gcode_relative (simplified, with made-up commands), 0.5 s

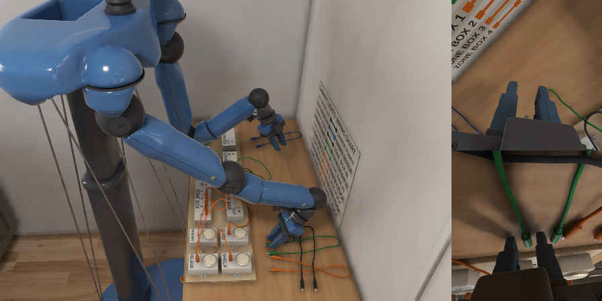R 482 -69 21, -54 -18 -82, 31 -95 0, 25. L 485 268 194, 42 2 -91, -62 -73 -31, 25. Base. Camera 429 -948 1059, -10 80 -60, 99 13 1

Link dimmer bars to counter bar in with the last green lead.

T1 G91 G1 X-1.9 Y-1.1 Z-3.5 A0.0 B0.0 C0.0 S0.2
